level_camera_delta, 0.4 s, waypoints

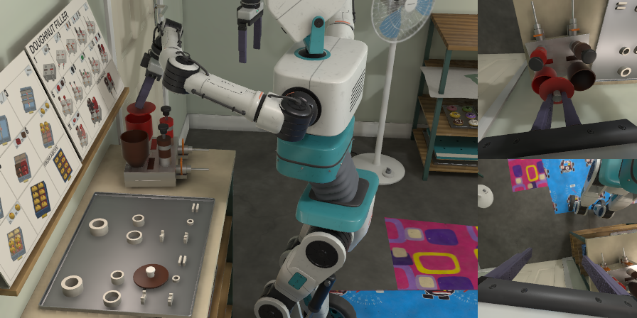R 44 830 2086, 0 100 0, -37 0 -93, 128. L -308 890 1810, -42 91 -2, 4 -1 -100, 22. Base. Camera 1128, 0 52 85, 100 -1 0

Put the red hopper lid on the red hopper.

R500500500500500500500 L482526536501501501478 B500500500
